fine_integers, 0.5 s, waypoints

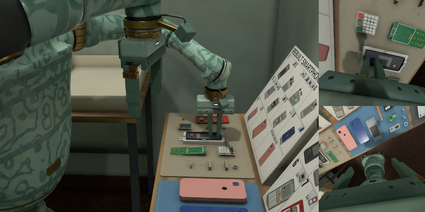R 432 -58 309, 0 0 -100, 0 -100 0, 110. L 487 384 26, 1 0 -100, -97 -23 -1, 14. Base. Camera 674 -682 575, -30 87 -39, 95 32 -2
43220,-5750,30861,31413,11,-23,11000,48708,38436,2566,-24578,19446,-80,1367,0,0,0

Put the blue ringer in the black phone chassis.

43244,-5763,30842,31415,8,-16,11000,48743,38439,2616,-24579,19430,-72,1269,4,1,0
